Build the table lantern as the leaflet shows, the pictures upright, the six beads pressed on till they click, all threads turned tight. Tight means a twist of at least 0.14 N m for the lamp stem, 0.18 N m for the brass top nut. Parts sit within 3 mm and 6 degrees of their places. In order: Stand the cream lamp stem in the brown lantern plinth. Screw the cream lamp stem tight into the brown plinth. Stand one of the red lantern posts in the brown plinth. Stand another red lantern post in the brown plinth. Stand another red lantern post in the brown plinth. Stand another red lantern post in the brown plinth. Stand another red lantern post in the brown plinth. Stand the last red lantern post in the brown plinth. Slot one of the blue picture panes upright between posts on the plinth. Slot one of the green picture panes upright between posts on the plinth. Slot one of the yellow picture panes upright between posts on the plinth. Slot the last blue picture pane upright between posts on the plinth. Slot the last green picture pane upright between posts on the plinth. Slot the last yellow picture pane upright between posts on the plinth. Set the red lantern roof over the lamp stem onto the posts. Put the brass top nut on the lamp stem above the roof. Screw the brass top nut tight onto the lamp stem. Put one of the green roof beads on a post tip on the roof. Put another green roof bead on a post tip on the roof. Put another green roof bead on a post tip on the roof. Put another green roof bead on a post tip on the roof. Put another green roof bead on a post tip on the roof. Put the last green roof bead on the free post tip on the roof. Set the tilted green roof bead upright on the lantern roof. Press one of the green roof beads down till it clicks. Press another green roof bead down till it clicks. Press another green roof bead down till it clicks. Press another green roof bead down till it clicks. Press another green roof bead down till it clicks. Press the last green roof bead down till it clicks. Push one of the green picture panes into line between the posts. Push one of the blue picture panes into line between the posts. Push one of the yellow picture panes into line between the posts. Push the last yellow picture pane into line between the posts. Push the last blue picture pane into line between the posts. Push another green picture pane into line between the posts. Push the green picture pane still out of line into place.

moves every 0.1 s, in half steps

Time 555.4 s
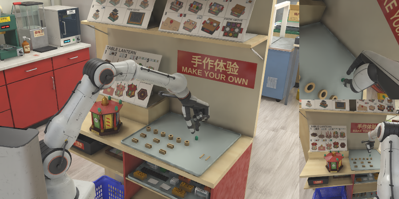C523 R559690606513597480564507576006t521546677i522586678m509562605r486557594l470555585e456593529

R512496480522490524500
R512496482520490522500
R507502487515492517500
R501508492508496510500
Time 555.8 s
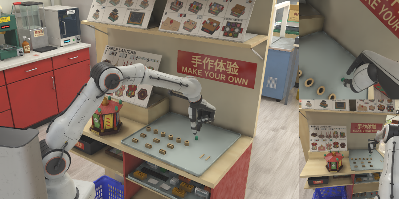C523 R561690604499600494557506582006t521546677i522586678m509562605r486557594l470555585e463596526

R497510495505498505500
R497506495
R499502496
hold
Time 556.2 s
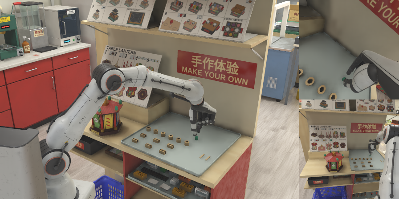C523 R561692603496600496556505583006t521546677i522586678m509562605r486557594l470555585e464597525

hold
hold
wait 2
R497510495503498496500
R498522491507496493500
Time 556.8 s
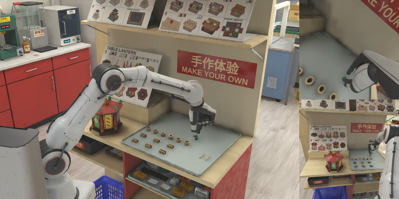C523 R561694603498600497555503583006t521546677i522586678m509562605r486557594l470555585e464596525

R497530493507496495500
R499528496
R498520498
hold
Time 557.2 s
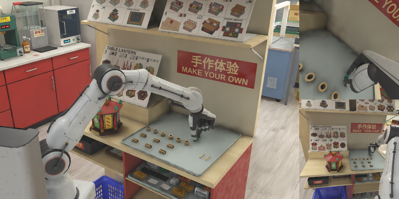C523 R562699603500600500554500584006t521546677i522586678m509562605r486557594l470555585e465597525

hold
Rt500504500i500497500
Rt501506500i501495500
Ri501494500
Rt500502499i500498499
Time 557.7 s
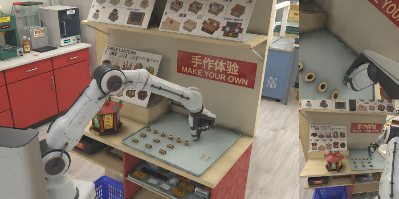C523 R562699603500600500554500584002t521550677i522584679m509562605r486557594l470555585e465597524

Rt501506498i501494498m500500498r500500499l501501498
Rt501511496i502489496m500499495r500500496l501501496
R498496498t501513496i502487496
R498486498m500500495r500500496l501501496
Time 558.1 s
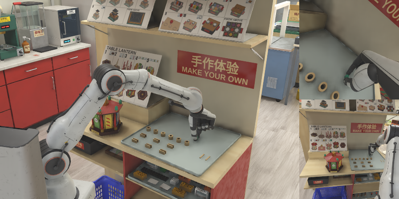C523 R562699602500600500554501584000t521551676i523583678m509561601r486557590l470556581e465597524

R498474500i502487496m500500495r500500496l501501496
R498466500r500500496
R498470500m500500496r499501496l500500497
R498482498m500500496r499501496l500500497
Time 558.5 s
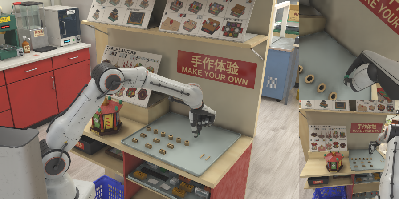C523 R562693602500600500554500584000t521551676i523583678m509562596r486557585l470557577e464595524

Rm500500496r500501496l500501497
R498498500m500500496r500501497l500501497
hold
Rm500502498r499502498l500501498
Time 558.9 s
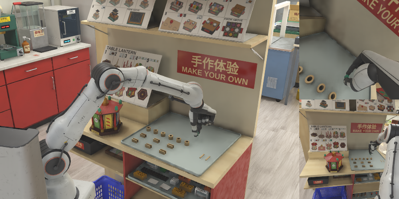C523 R562693603500600500554501584000t521551676i523583678m510562590r486559581l469558573e463595524

hold
R496488499
R492468499m500501499r500502499
R473456503500496498500
R444456508500490498500
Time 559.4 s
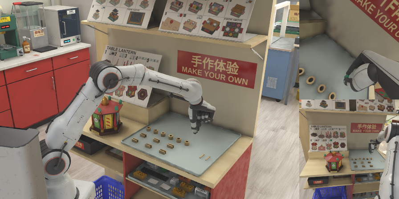C523 R559687603500600500553500585001t521551676i523583678m510564589r486561579l469559572e461593523

R418464513500486500500
R405466517500482500500
R399468518500482502500
R395468517502482502500
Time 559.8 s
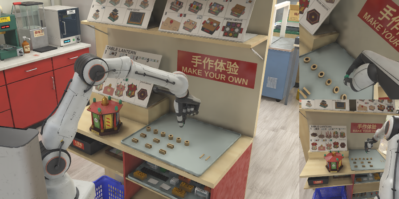C523 R540680606501600500543499590002t521551676i523583678m510564589r486561579l469559572e449585519

R395466517502480502500
R395466517500480502500
R395468517500480502500
R395468519502480502500
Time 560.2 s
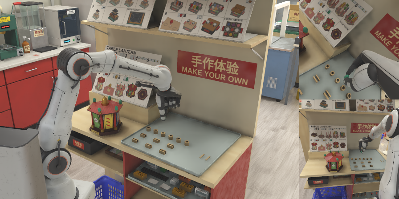C523 R517674610502600501529498596002t521551676i523583678m510564589r486561579l469559572e436579514

R397468517502482502500
R397468517499482504500
R395466519499480504500
R397468517502480502500
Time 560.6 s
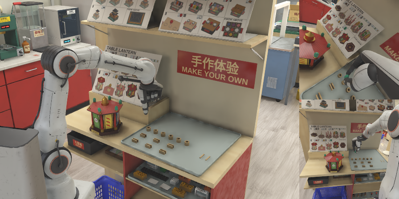C523 R495667614501600502515498599002t521551676i523583678m510564589r486561579l469559572e425575508

R397468517502482502500t503512497
R395468517502482502500
R399468518500482502500
R399468518500480502500
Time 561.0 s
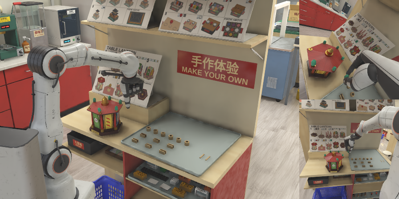C523 R472660618501600502501498600002t522551677i523583678m510564589r486561579l469559572e418574502

R399468520502480502500
R399468518502482502500
R397468517502482502500
R397468517501482504500
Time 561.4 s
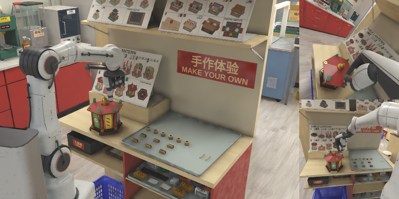C523 R449653623501600504487497599002t522551677i523583678m510564589r486561579l469559572e413573497

R399474518499482504500
R397482519502480502500
R410508516502482502500
R433544510502488502500
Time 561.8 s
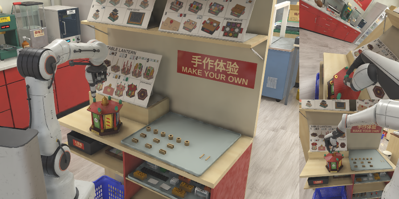C523 R428651626501600504474497596002t522551677i523583678m510564589r486561579l469559572e413573496

R462562507502494502500
R486554501
R498534500
R502516498
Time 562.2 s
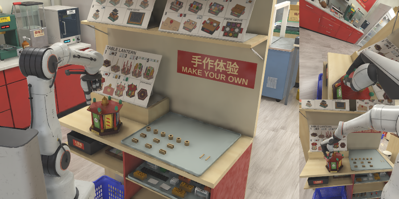C523 R422662627500600504471496596002t522551677i523583678m510564589r486561579l469559572e413573498

R502506498
hold
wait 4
R502500498
hold
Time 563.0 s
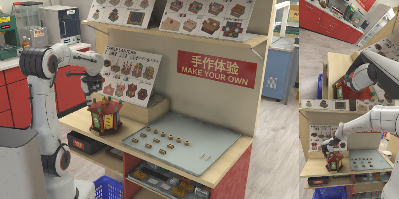C523 R423663627500600504471496596002t522551677i523583678m510564589r486561579l469559572e413573498

hold
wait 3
Rt501512496
hold
hold
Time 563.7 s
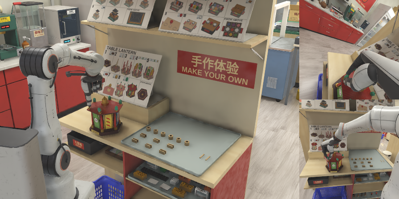C523 R423663627500600504471496596002t522551676i523583678m510564589r486561579l469559572e413573498

R500500498
R502504498
R502508498
R502510498
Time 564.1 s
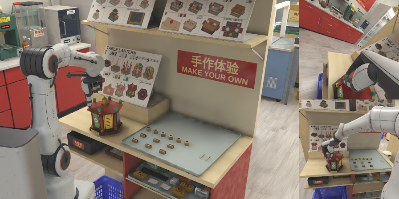C523 R423664628499600504471496596002t522551676i523583678m510564589r486561579l469559572e413573499

R500508498
R500508498
R500510498
R500510498
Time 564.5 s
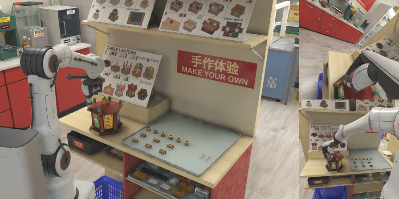C523 R423667627500600504471496596001t522551676i523583678m510564589r486561579l469559572e414573499

R500506498
R500504498
hold
R500498498
hold
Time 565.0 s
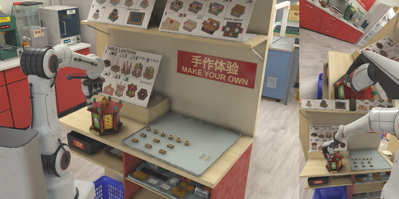C523 R423667627500600504471496596001t522551676i523583678m510564589r486561579l469559572e414573499

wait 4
Rt501506498i501494498
Rt500501500i500499500
Rt500499500i500501500
Rt500499500i500502500
Rt500498500i500502500
Rt500497500i499502500
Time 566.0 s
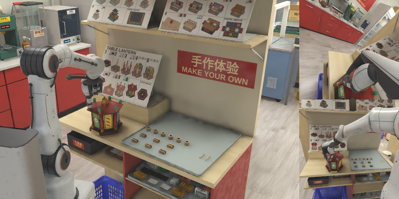C523 R423667627500600504471496596006t521548677i523586678m510564589r486561579l469559572e414573499

Rt500496500i499504500m500497504r500498505l501498505
Ri499503500m500499505l500498504
Rt500498500m499499510r500496506l501498508
Rm499501507r500498507l500499505
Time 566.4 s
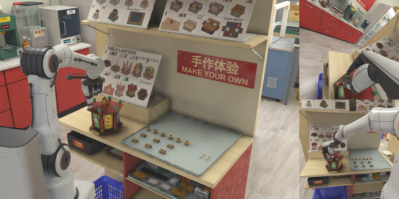C523 R423667627500600504471496596010t521545676i522589679m509562598r486557586l469556579e414573499

Rm500500504r500499506
Rm500500503r500501505l501500502
Rm500500503r500500503l501500502
Rm500500503r500500503l501500502
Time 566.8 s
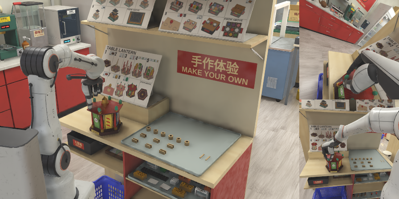C523 R423667627500600504471496596010t521545676i522589679m509562602r486557593l470556582e414573499

Rm500500503l500500502
R500488498
R502470498m499500502
R502460498498506498500i500499499
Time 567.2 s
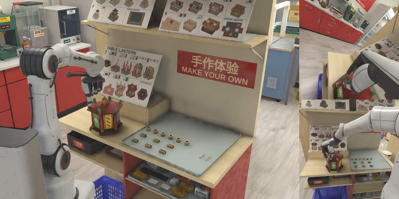C523 R423662627500600504472496596010t521545676i522589678m509562605r486557594l469556584e413573498

R503468494497514493500
R503482493498522487500i500499500
R506492491499530486500
R505496493499532484500
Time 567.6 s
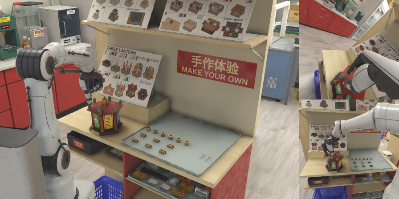C523 R425659626508600502490499600009t521545676i522588678m508562605r486557594l469556584e412573493

R505498493497532483500l501499501
R505500493497534483500
R507500493497534481500
R507498493497534481500
